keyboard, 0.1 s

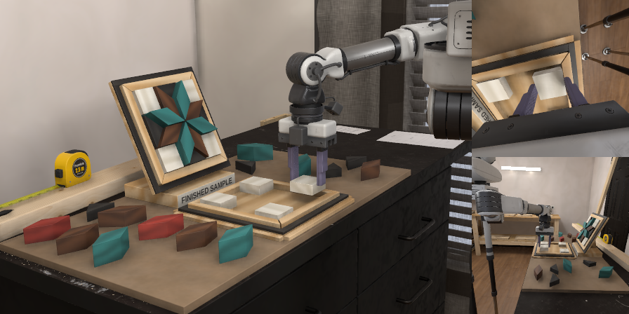R 135 385 1290, 0 100 0, 80 0 -60, 53. Base. Camera 460, -1 25 97, 100 4 0

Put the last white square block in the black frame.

> f3 x9
